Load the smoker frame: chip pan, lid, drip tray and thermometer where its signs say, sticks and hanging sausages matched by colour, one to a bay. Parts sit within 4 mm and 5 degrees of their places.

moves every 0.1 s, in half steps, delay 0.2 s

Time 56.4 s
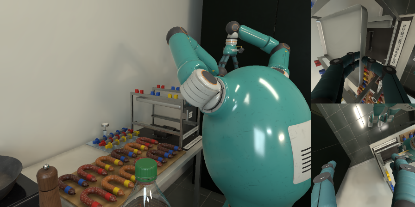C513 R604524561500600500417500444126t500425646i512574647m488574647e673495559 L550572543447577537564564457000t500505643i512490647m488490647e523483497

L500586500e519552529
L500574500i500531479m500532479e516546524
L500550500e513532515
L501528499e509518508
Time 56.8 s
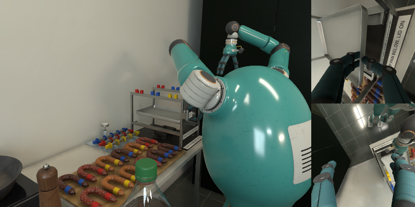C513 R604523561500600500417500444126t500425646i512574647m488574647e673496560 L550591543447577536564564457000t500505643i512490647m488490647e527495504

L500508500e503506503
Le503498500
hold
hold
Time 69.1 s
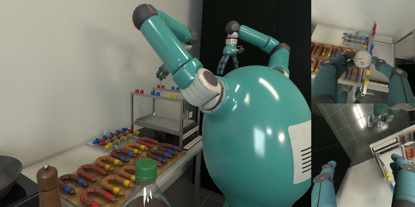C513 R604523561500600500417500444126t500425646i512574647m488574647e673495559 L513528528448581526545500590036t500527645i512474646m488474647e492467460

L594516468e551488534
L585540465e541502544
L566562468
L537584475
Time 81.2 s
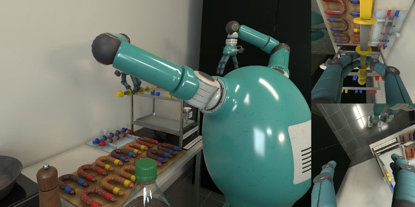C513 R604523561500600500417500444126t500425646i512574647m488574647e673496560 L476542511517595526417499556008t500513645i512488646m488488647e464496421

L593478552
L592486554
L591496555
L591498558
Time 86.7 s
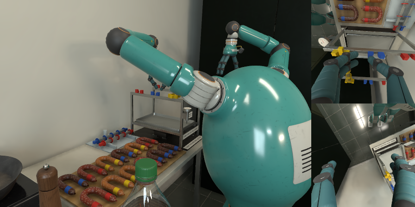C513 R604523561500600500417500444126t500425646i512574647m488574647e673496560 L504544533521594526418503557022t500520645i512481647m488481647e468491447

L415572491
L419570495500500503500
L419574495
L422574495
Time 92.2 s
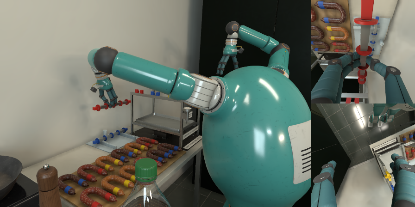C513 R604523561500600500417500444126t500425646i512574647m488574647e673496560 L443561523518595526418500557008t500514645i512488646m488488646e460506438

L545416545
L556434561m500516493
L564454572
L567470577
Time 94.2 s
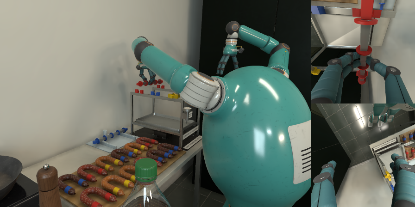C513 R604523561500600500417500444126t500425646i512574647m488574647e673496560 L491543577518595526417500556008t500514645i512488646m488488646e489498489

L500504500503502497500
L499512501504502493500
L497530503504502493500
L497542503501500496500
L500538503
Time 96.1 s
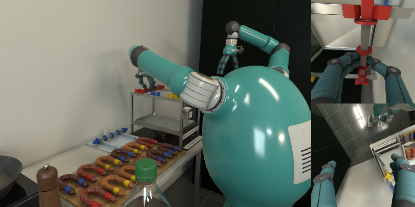C513 R604523561500600500417500444126t500425646i512574647m488574647e673496560 L491553578522594527418502557012t500516645i512487647m488487647e485504488

Lt500505500i500495500
Lt500503500
hold
hold
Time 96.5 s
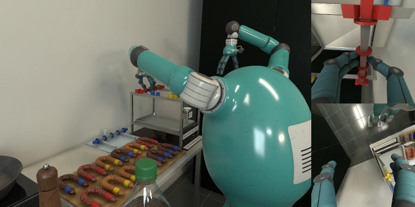C513 R604523561500600500417500444126t500425646i512574647m488574647e673496560 L491554578522594527418502557022t500521645i512481647m488481647e485504488

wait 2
L500490497t500499500i500501500m500501500
L497480494
L493462490
L490448485
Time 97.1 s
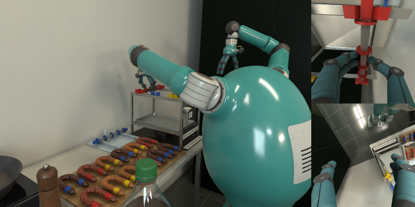C513 R604523561500600500417500444126t500425646i512574647m488574647e673496560 L491552578522594527418502557023t500521645i512481647m488481647e485504488

L479436475
L465440464
L442464451
L425494443
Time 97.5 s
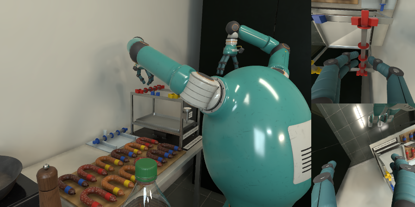C513 R604523561500600500417500444126t500425646i512574647m488574647e673496560 L487541573522594528418502557022t500520645i512481647m488481647e484499485

L418520442
L421536444
L426550450499500501500
L434562454
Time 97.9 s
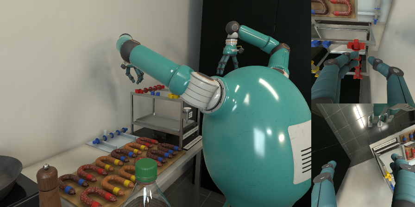C513 R604523561500600500417500444126t500425646i512574647m488574647e673496560 L471540561522594528418502557022t500520645i512481647m488481647e476498475

L438572458499500501500
L442578462499500501500e475528468
L448582465499500501500
L451584467
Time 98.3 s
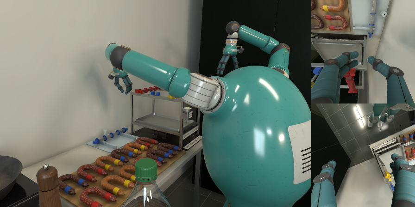C513 R604523561500600500417500444126t500425646i512574647m488574647e673496560 L457555551521594527418502557022t500520645i512481647m488481647e468504465

L452588469499498501500
L452586469
L455586469499500501500
L457588470
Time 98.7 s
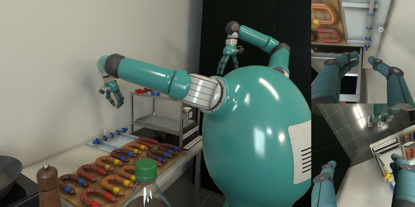C513 R604523561500600500417500444126t500425646i512574647m488574647e673496559 L446573544520594527417501556022t500520645i512481647m488481647e464512460

L458584472499500501500
L461578474
L473558482
L483540489500500503500
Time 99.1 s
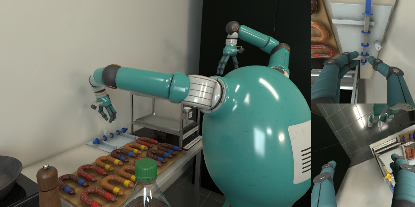C513 R604523561500600500417500444126t500425646i512574647m488574647e673495559 L437592538519595526417501556022t500520645i512481647m488481647e461522458

L491518495
hold
hold
hold
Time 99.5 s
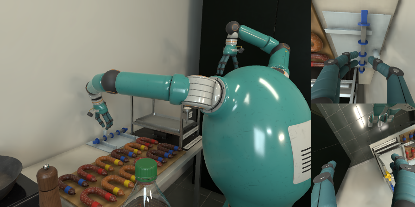C513 R604523561500600500417500444126t500425646i512574647m488574647e673495559 L433599536518595526417500556022t500520645i512481647m488481647e460527458

hold
L501510501
L504522504
L507542507499500499500
L510554510
L509552511
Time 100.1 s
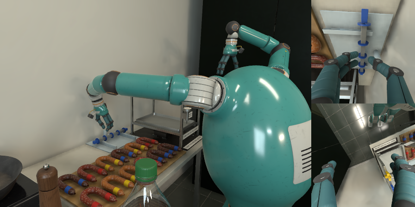C513 R604523561500600500417500444126t500425646i512574647m488574647e673495559 L434602536518595526417500556022t500520645i512481647m488481647e461528459

L507542510
L504528507
L503518506
hold
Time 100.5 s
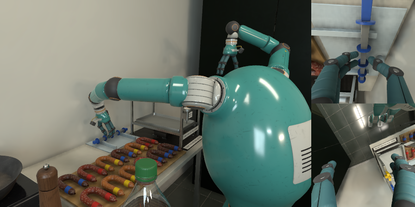C513 R604523561500600500417500444126t500425646i512574647m488574647e673495559 L436613538519595525417501556022t500520645i512481647m488481647e462534462

hold
L501500499
hold
hold
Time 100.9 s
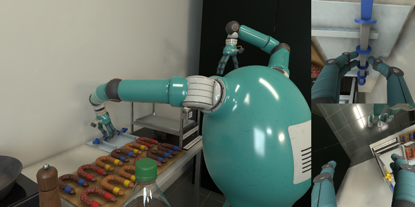C513 R604523561500600500417500444126t500425646i512574647m488574647e673495559 L436614539519595526417501556022t500520645i512481647m488481647e463536463

hold
Lt500496500i500505500m500505500
hold
Lt500496500i500505500m500505500
Lt500496500i500505500m500505500
Lt500496500i500505500m500505500
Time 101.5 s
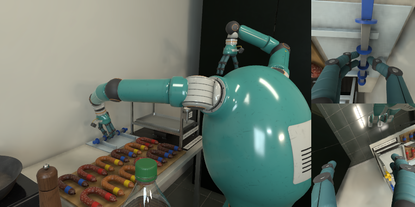C513 R604523561500600500417500444126t500425646i512574647m488574647e673495559 L436614538518595526417501556016t500517645i512484647m488484647e462536463

Lt500501500i500501500m500502500
Lt500493497i500506498m500506498
Lt500484493i500511495m500511495
Lt500478489i500516492m500515492
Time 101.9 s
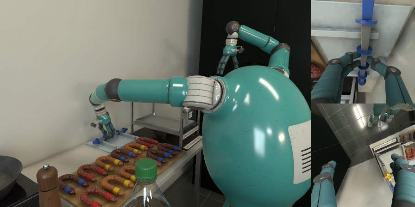C513 R604523561500600500417500444126t500425646i512574647m488574647e673495559 L436614538518595526417501556012t500516646i512487647m488488647e462536463

Li500515493m500515493
L499496499i500516493m500516493
L496486496
L493470490t500480491
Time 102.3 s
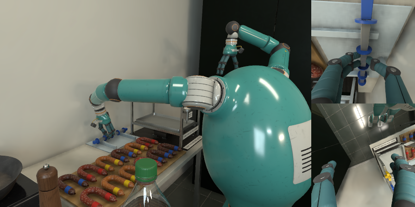C513 R604523561500600500417500444126t500425646i512574647m488574647e673495559 L436614538519595526417501556008t500514645i512489646m488488646e462536463

L488450483
L488430478
L491414472e488442464
L498404473e490436461
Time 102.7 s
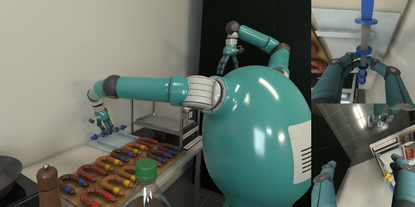C513 R604523561500600500417500444126t500425646i512574647m488574647e673495559 L434606536518595526417501556008t500514645i512489646m488488646e461532460

L505400474
L509396476
L515394478
L521398481
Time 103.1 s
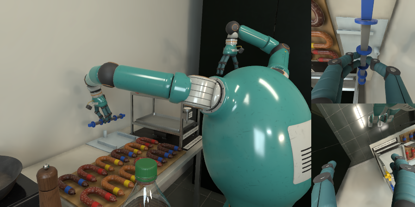C513 R604523561500600500417500444126t500425646i512574647m488574647e673496560 L434585530518595526417501556008t500514645i512489646m488488647e459519452

L525398482
L529398486
L537400493
L548406501
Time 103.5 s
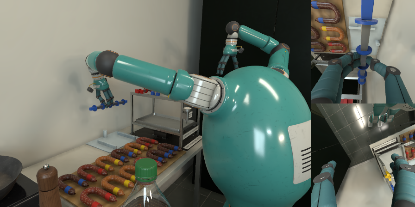C513 R604523561500600500417500444126t500425646i512574647m488574647e673496560 L439563526518595526417500556008t500514645i512488646m488488647e460509444

L561414511e517458494
L573430522
L585446536500498500500
L589466546
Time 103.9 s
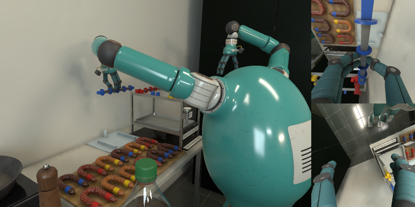C513 R604523561500600500417500444126t500425646i512574647m488574647e673496560 L450543527518595526417500556008t500514645i512489646m488488647e462500442

L591476550
L592484551501502499500
L593490552e521482545
L594494555e525482549
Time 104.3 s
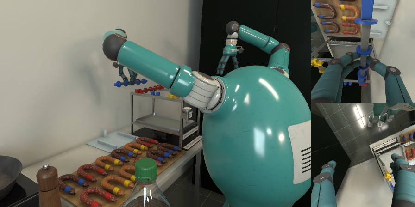C513 R604523561500600500417500444126t500425646i512574647m488574647e673496560 L469536536517595525417500556008t500514645i512488646m488488647e466495448

L592500554501500501500e528482552
L592504554
L591514553
L591518550
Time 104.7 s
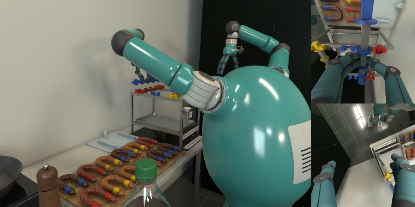C513 R604523561500600500417500444126t500425646i512574647m488574647e673495559 L490536548517595526417500556008t500514645i512488646m488488647e471491458

L585524547
L569524538
L547520526
L526512513
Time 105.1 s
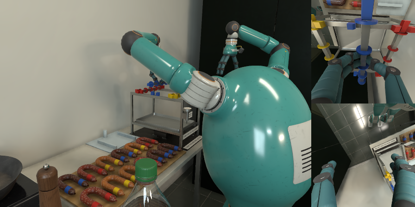C513 R604523561500600500417500444126t500425646i512574647m488574647e673496560 L509540559517595525418500557008t500514645i512488646m488488647e478490471

hold
L500500500
hold
hold
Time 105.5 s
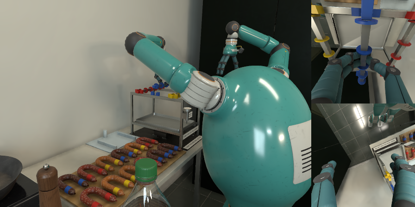C513 R604523561500600500417500444126t500425646i512574647m488574647e673496560 L514543561518595525417500556008t500514645i512488646m488488647e481491476

hold
L500504500501500496500
L500512500500502492500
L499526501
L499538501500500497500
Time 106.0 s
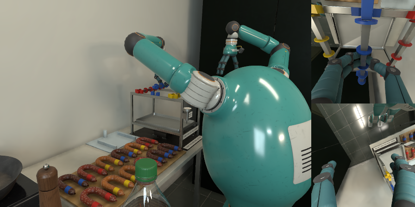C513 R604523561500600500417500444126t500425646i512574647m488574647e673496560 L514543561520595526418502557008t500514645i512488646m488488647e481491475

L501538501
L500530500501500499500
L500518500
L500510500
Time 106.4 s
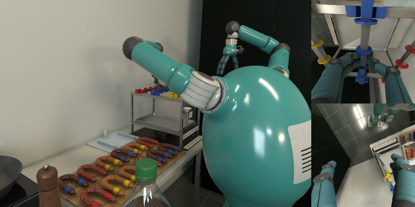C513 R604523561500600500417500444126t500425646i512574647m488574647e673496560 L514551562522594525418504557008t500514645i512488646m488488647e479495476

L500506500
hold
hold
hold
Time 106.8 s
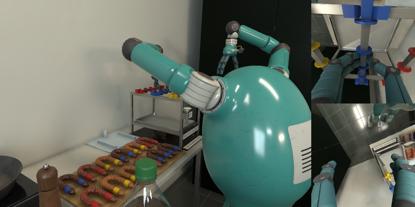C513 R604523561500600500417500444126t500425646i512574647m488574647e673496560 L514553562522594526418504557008t500514645i512488646m488488647e478496476

hold
Lt500490496i500508497m500509497
Lt500500501i500501500m500501500
Lt500501500i500499500m500499500
Lt500502500i500497500m500497500
L500502500t500503499i500496500m500496500
Lt500506500i500493500m500493500
hold
Lt500503500i500496500
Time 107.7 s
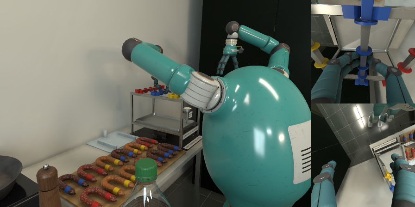C513 R604523561500600500417500444126t500425646i512574647m488574647e673496560 L514553562522594526418504557016t500517645i512485647m488485647e478496476

hold
hold
L500500500
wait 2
L499490499t500508501i500492500m500492500
L497480494t500517501i500483500m500484500
L494462489t500524500i500476500m500476500
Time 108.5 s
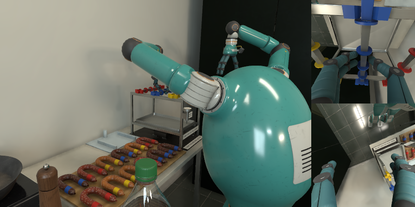C513 R604523561500600500417500444126t500425646i512574647m488574647e673496560 L514553562522594526418504557025t500521645i512480647m488480647e478496476

L491448486500502500500t500522499i500478499m500478499e505472486
L488444483503510506500t500514499i500486499e504470479
L487454479507520510500
L479468472509526514500i500497500
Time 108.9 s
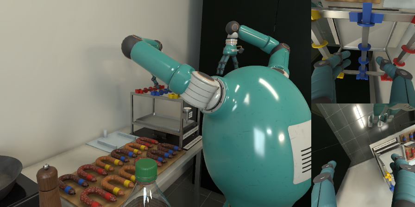C513 R604523561500600500417500444126t500425646i512574647m488574647e673496560 L513545560522594526418504557068t500543646i512459647m488459647e478493473

L472480468510530515500m500499500
L468492461509532517500
L463504457508532518500
L462514456505532515500
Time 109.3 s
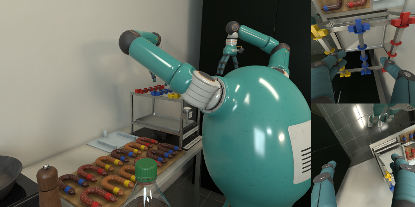C513 R604523561500600500417500444126t500425646i512574647m488574647e673496560 L508538554518594529430492571081t500549645i512452646m488452646e476490466

L459522453503534514500
L456530450500534514500
L456536450498534511500
L456544453495534509500
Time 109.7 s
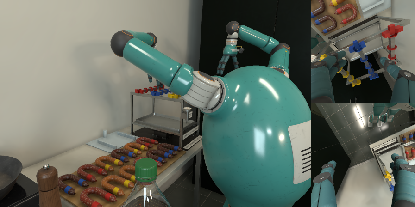C513 R604523561500600500417500444126t500425646i512574647m488574647e673496559 L500540544514595529452481585081t500550645i512452646m488452646e470492456

L458550457492536509500
L465558464489536506500
L471562473486534500500
L477566481484532496500e492528512
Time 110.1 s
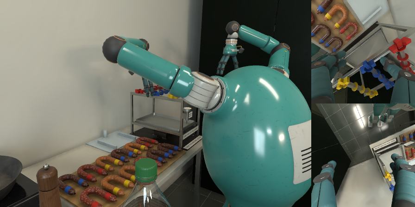C513 R604523561500600500417500444126t500425646i512574647m488574647e673496559 L490550534513596523477480595081t500550645i512452646m488452646e465497448

L481570488484532493500e495528523
L484572493483532492500e498532534
L487572499484532491500
L490568502484530488500
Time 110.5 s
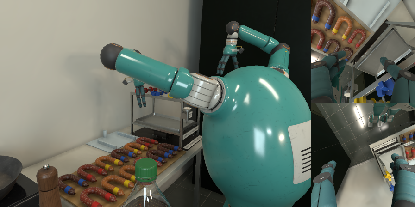C513 R604523561500600500417500444126t500425646i512574647m488574647e673496560 L485564529520598509502491600081t500550645i512452646m488452646e463504450

L493570502483530486500
L495568506484528485500
L497568509484528482500
L497568509484528482500
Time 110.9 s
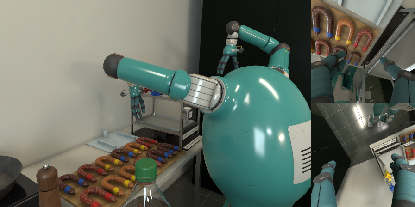C513 R604523561500600500417500444126t500425646i512574647m488574647e673496560 L483579528529595491525502597081t500550645i512452646m488452646e463513460

L497566509485526481500
L499562510485526481500
L500558511487524482500
L502544510491518486500
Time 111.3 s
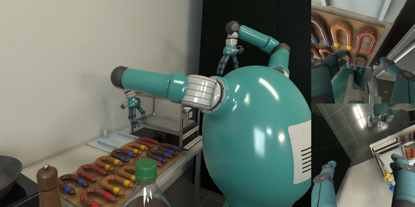C513 R604523561500600500417500444126t500425646i512574647m488574647e673496560 L482594530538588473545508589081t500550645i512451646m488452646e468526473

L500528506495510490500
L499512501
L500504500500502500500
hold
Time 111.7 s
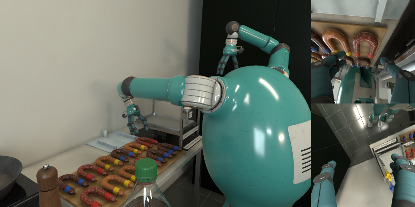C513 R604523561500600500417500444126t500425646i512574647m488574647e673496560 L483603531544581462557508582081t500550645i512451646m488452646e476537484

hold
hold
L499508501
L499520501501500501500
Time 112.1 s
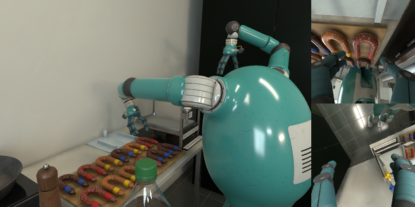C513 R604523561500600500417500444126t500425646i512574647m488574647e673496560 L483604531544581461558508581081t500550645i512451646m488452646e476537485

L500534500500500503500
L500542500502502504500
L503544500
L503536500
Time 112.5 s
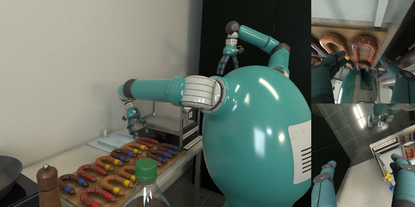C513 R604523561500600500417500444126t500425646i512574647m488574647e673496560 L483608532543582461558508581081t500550645i512451646m488452646e477539485

L501526499
L501516499
L504508498499500499500
L507502498497500497500
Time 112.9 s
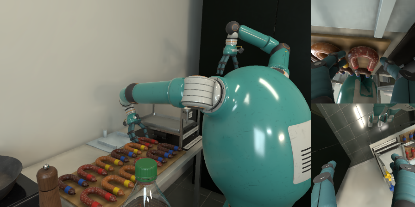C513 R604523561500600500417500444126t500425646i512574647m488574647e673496560 L483616531542582462558508581081t500550645i512451646m488452646e479544486

L507500498
hold
hold
hold
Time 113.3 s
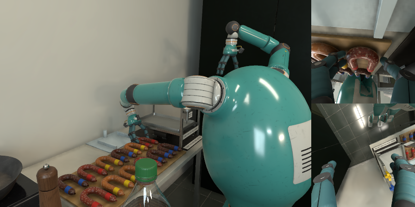C513 R604523561500600500417500444126t500425646i512574647m488574647e673496560 L484617531543581461559508581081t500550645i512451646m488452646e479545487

hold
Lt500495500i500505500m500505500
hold
Lt500495500i500505500m500505500
Lt500502500i500501500m500505500
Lm500505500
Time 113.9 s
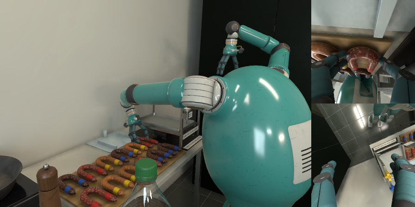C513 R604523561500600500417500444126t500425646i512574647m488574647e673496560 L484617531543581461559508581075t500547645i512455646m488455646e479545486

Lt500495500i500505500
Lt500486500i500510500m500508500
Lt500480498i500515499m500512499
L500498500501500501500i500513499
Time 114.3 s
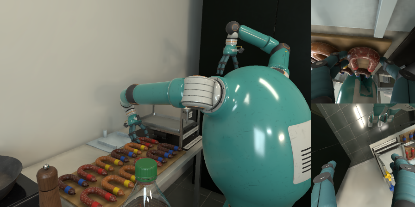C513 R604523561500600500417500444126t500425646i512574647m488574647e673496560 L484617531543581461559508581073t500547645i512457646m488458646e479545486

L499496499504500507500t500480497i500515498m500514498
L499488499509500514500t500480497i500515498
L501480499516500521500t500480497i500516498m500514498
L504474498521500528500m500514499e459436456
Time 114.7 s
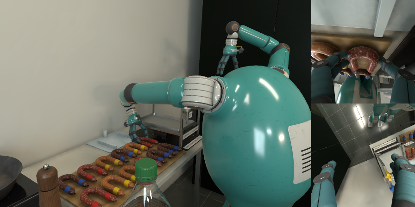C513 R604523561500600500417500444126t500425646i512574647m488574647e673496560 L484616531540584462558509581067t500544645i512458647m488460646e478543485

L506474497521500531500e466434457
L506472497521500531500e475440463
L506474497522500529500
L504474498524500530500
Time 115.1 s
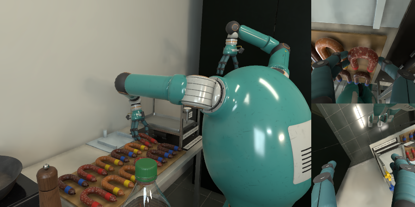C513 R604523561500600500417500444126t500425646i512574647m488574647e673496560 L485611531521595475556509582066t500543645i512459647m488461646e470531477

L504478498521500531500
L500460500521506525500
L492428503519516515500
L480406506519524507500
